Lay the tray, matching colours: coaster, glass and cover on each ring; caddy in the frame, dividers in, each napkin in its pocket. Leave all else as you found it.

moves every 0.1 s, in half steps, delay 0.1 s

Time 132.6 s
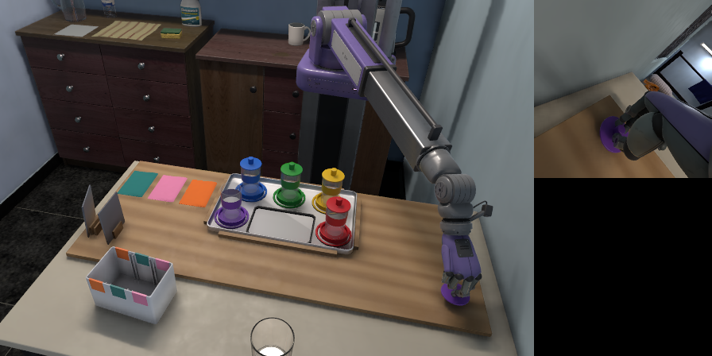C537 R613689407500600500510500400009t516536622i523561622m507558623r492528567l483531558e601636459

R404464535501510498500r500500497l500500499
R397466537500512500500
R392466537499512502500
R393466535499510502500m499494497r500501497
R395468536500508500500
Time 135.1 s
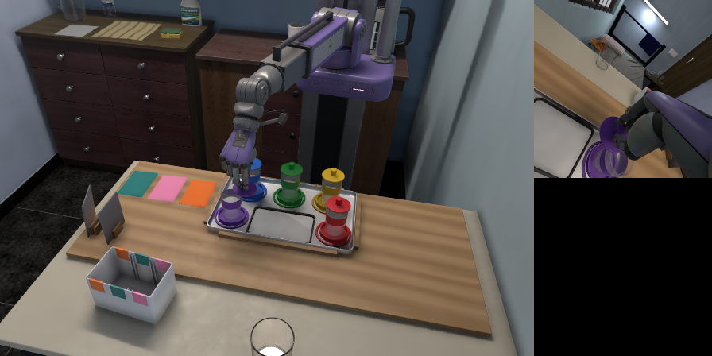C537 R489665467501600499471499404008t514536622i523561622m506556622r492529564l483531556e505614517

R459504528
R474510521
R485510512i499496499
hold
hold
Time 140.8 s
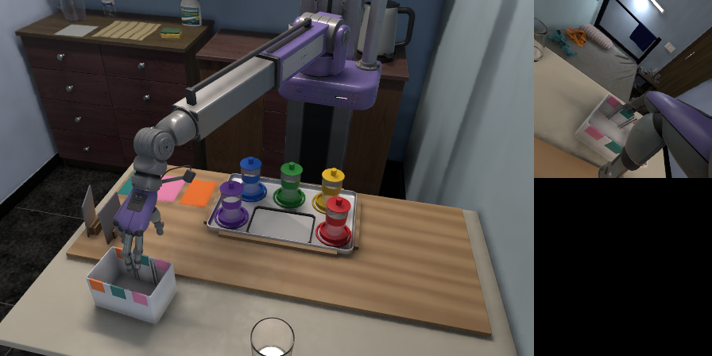C537 R437672410500600500471500404093t515490622i524603619m507605623r492531578l482532570e455621459

B524487499
B511495500
hold
hold
hold
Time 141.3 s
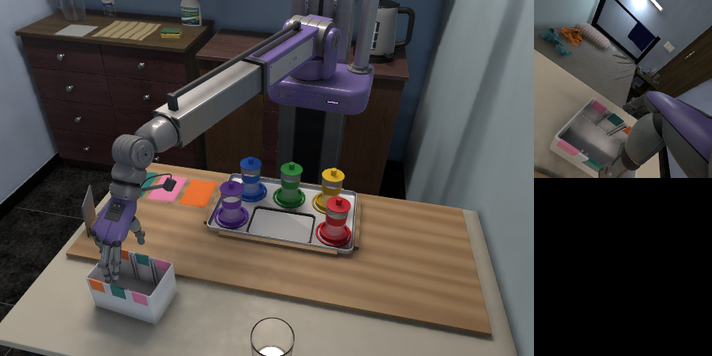C537 R432671405500600500471500404093t515490622i524603619m507605623r492531578l482532570e450620455

hold
hold
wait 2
Rt500496498i498503499m497506498
hold
Rt500495498m498506498
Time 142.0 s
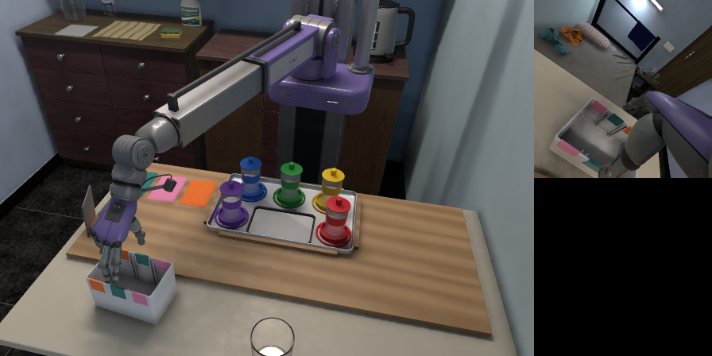C537 R432672405500600500471500404093t515488621i523605619m505608622r492531578l482532570e450621454

Ri500502499m500506498
Ri500502499m500506498
Ri500502499m500506498
Ri500502499m500505498
Ri500502499
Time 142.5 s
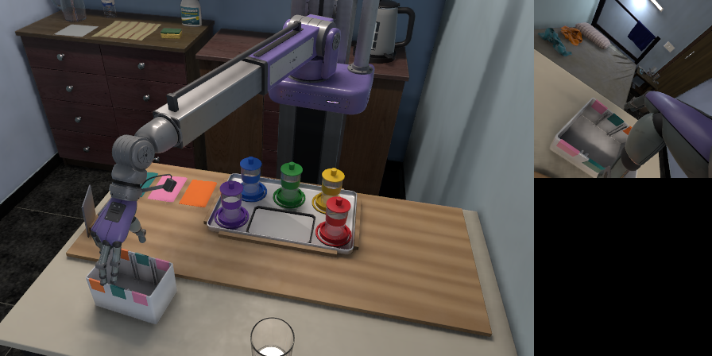C537 R432672405500600500471500404093t515485620i522608617m504618619r492531578l482532570e450621454

Ri500502499m500503499
Ri500502499
Ri500502499
Ri500502499m500501500
Ri500502499m500501500
R499506502i500502499m500502500
R499520502i500502499
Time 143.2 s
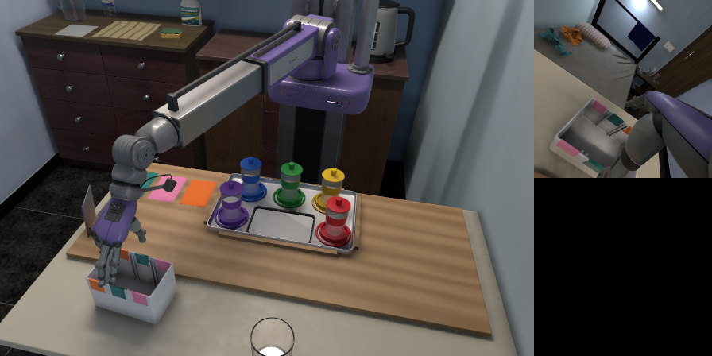C537 R432672405500600500471500404093t515485620i522612615m504623618r492531578l482532570e450621454

R499532502i500502499
R499540502502500501500i500502499
R499540502i500502499
R499534502i500502499
R499520502i500502499
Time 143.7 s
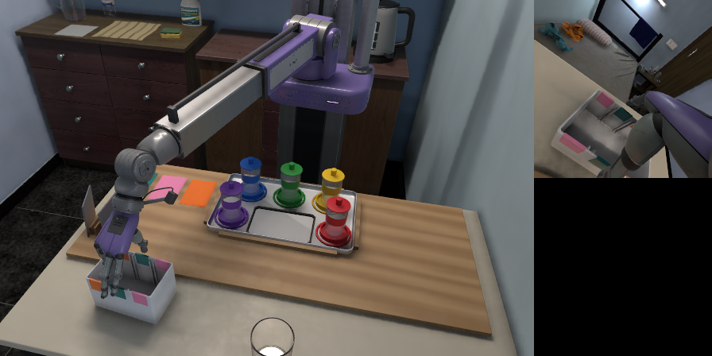C537 R432682405500600501471501404093t515485620i522615614m504624618r492531578l482532570e449629454

Ri501502499
Ri501502499
Ri500502499
Ri500502499
Rt500509502i500488506m502480505
Rt500512502i501481508m502477505
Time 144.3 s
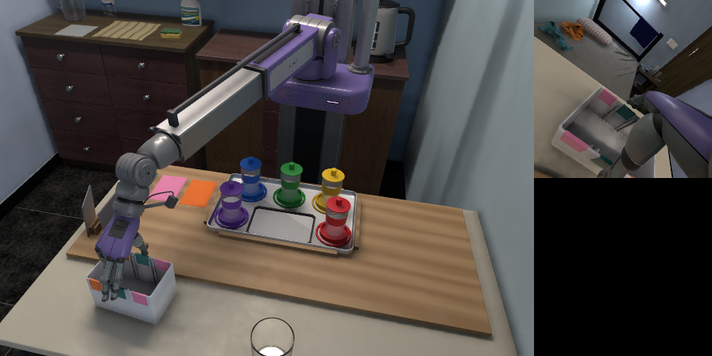C537 R432683405500600501471501404093t515487620i523616614m505619619r492531578l482532570e449630454

R499500502
R500500500t500502501i500496502
Rt500507501i500496502m500497501
Rt500516502i499492503m500493502r500499497l501500498
Rt501525502i499487504m500489502r500499496l501499496
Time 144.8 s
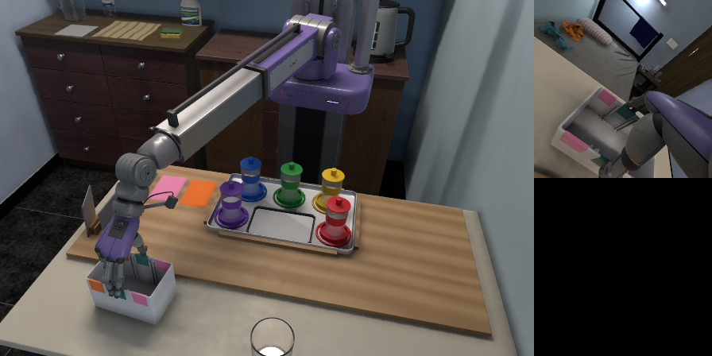C537 R432683405500600501471501404093t515492622i524607618m506604623r492531578l482532570e449630454

Rt501527501i499486504m500487501r500499496l502499496
Rr500499496l502499496
Rt501526501r500499496l501499496
Rr500499496l501499496
Rr500499496l501499496
